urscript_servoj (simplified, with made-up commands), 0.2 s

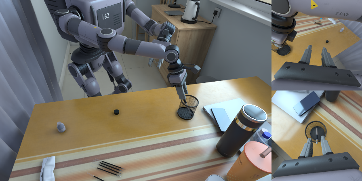R joints 85 7 -83 25 -104 63 14, 718 -188 122, 44 5 -90, 9 -100 0, 30. L joints 66 -6 -48 62 -106 64 -34, 539 -158 204, 12 -81 -57, -99 -15 1, 36. Torso joints 310. Camera 811 -779 624, -39 64 -66, 84 54 3
right: servoj([1.4921, 0.1193, -1.4493, 0.4350, -1.8079, 1.1020, 0.2447])
right: rq_move(173)
left: servoj([1.1439, -0.0980, -0.8366, 1.0780, -1.8463, 1.1253, -0.5875])
left: rq_move(158)
set_torso([0.310])

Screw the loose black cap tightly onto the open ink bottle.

right: servoj([1.5042, 0.1606, -1.4554, 0.5169, -1.8152, 1.1243, 0.2873])
